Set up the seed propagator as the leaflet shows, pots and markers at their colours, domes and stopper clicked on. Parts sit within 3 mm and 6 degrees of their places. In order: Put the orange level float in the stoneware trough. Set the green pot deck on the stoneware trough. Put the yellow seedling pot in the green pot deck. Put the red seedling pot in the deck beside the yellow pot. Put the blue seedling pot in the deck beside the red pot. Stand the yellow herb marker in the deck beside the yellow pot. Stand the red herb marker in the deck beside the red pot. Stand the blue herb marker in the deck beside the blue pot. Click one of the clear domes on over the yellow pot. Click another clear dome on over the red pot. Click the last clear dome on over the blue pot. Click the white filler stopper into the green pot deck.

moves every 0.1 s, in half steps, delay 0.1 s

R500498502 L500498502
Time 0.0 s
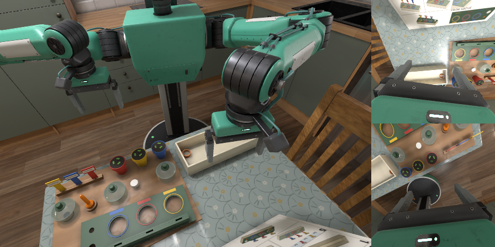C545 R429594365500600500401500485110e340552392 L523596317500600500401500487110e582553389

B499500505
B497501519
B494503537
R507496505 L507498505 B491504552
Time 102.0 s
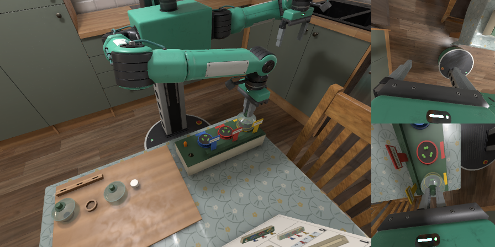C545 R553626387500600501459499591014e464556359 L609591459501600499409500459110e629577541

R498508500
R498512500
R496512501
R496512503
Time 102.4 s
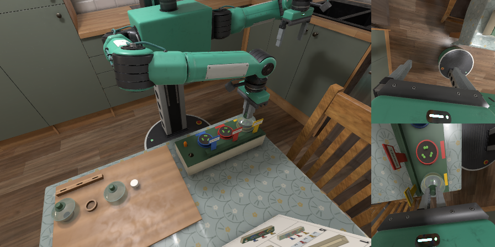C545 R553629387500600501459499591014e464557359 L609591459501600499409500459110e629577541

R498516500
R498520500
R498526500
R498532500
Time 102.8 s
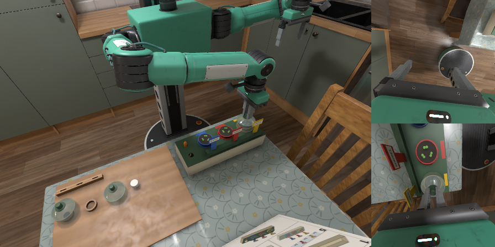C545 R553629387500600500459500591014e465558359 L608590459501600499409500459110e629577541

hold
hold
R498518502
R498508502
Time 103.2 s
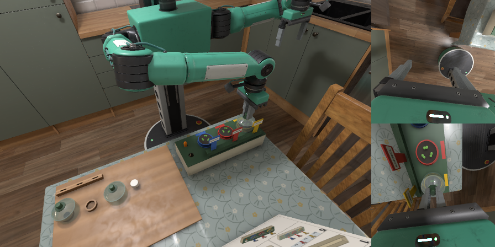C545 R553629387500600500459500591014e465558359 L608591459501600499409500459110e629577540

R496502503
R496496503
hold
R494494501
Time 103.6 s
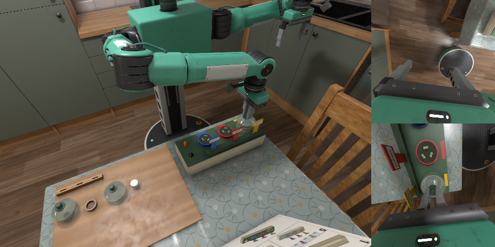C545 R553629387500600500459500591014e464558359 L609591459500600500409500459110e629577540

hold
hold
hold
R496498503
R496500503500500502516
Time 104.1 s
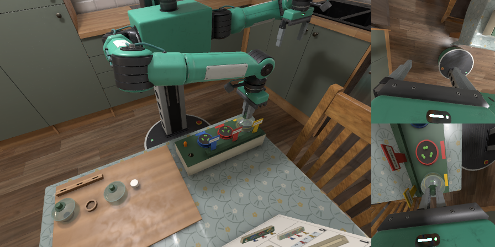C545 R553629387501600501459500591014e464557359 L609591459501600499409500459110e629577541

hold
R498498500500500500500
hold
hold
hold
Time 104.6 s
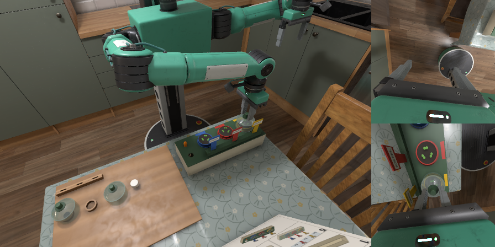C545 R553629387500600501459499591030e464557359 L609591459501600499409500459110e629577540

R496484501
R491468497
R469458485e468474494
R440458472e440472484
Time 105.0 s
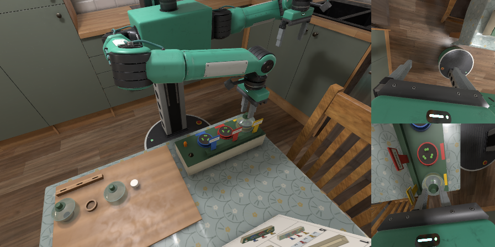C545 R552625386500600501458499591030e463556359 L609591459500600499409500459110e629577540

R418472460
R408488454
R406498452
R406498452
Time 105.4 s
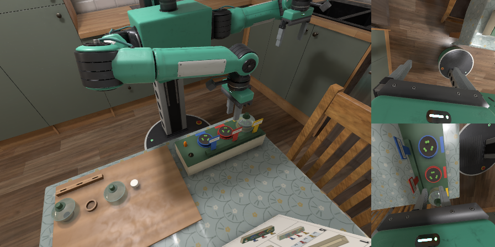C545 R534620377500600501459500591030e446552354 L608590459501600499409500459110e629577540

R406498454
R406500454e408500494
R406500452
R406498452
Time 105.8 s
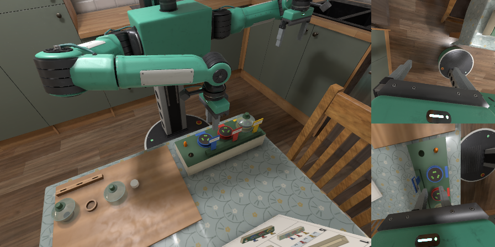C545 R515620366500600501458500591030e425553351 L609591459500600499409500459110e629577541

R406500452
R406500452
R404500452
R406500452e413510522
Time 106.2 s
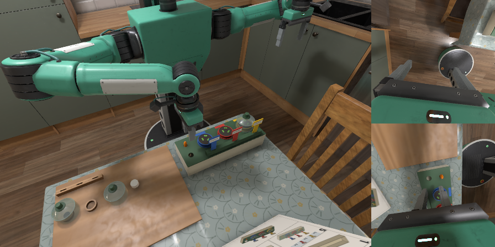C545 R492620354500600501458500591030e398556354 L609591459500600499409500459110e629577541

R406500454e417510525
R406500454e420512529
R406500452
R406500452
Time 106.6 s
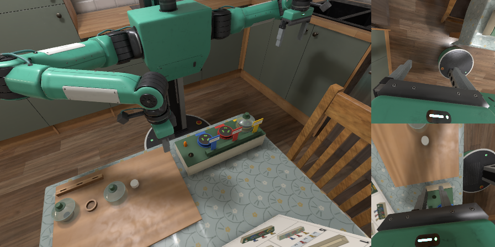C545 R475621345500600501458500591030e384558358 L608591459500600499409500459110e629577541

R406500452
R406500454
R408500454e445514534
R408504454e448510536
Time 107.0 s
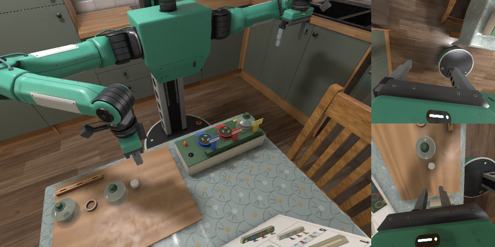C545 R452621333500600501459500591030e365564368 L608590459501600499409500459110e629577541

R408512454
R413524457
R435540467
R460550479
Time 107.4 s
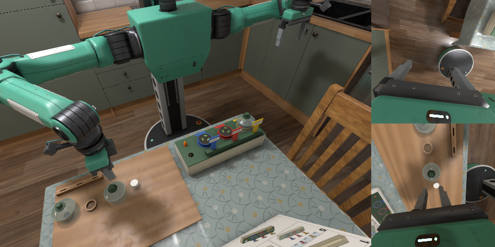C545 R436625324500600500459500591030e358567374 L608590459501600500409500459110e629577541

R480540491
R494526499
R500512502498500500500
R500504502
